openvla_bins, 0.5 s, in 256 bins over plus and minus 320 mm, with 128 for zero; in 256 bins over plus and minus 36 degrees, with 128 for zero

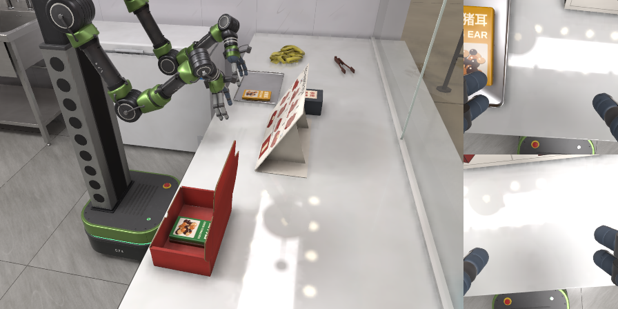R -20 -178 1419, 32 80 51, -21 59 -78, 93, tips 0 -56 145, 12 54 147, -12 54 146. L 42 -346 1647, 32 80 51, -22 58 -79, 93, tips 0 56 145, 12 -54 147, -12 -54 147. Base. Camera 1661, -1 -80 -60

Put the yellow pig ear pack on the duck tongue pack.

128 128 128 128 128 128 189 128 128 128 128 128 128 128 128 128 128 128 128 128 128 128 187 128 128 128 128 128 128 128 128 128 127 166 128
